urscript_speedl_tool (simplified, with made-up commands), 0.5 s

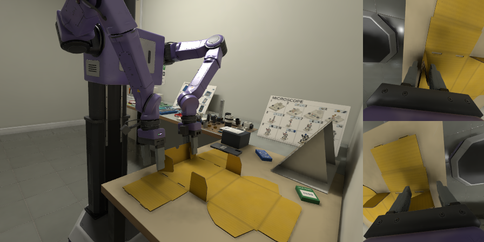R -68 312 594, 15 98 -14, -70 21 68, 65. L 71 321 757, 15 98 -14, 72 -21 -66, 31. Base. Camera 1106, 2 25 97, 100 -9 0

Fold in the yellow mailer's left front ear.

right: speedl(in_tool([0.004, -0.042, -0.080, 0.04, -0.02, 0.62]), a=5)
right: rq_move(78)
left: speedl(in_tool([0.019, 0.001, -0.006, 0.00, 0.00, -0.01]), a=5)
left: rq_move(79)
set_base([0.000, 0.000, 0.000])
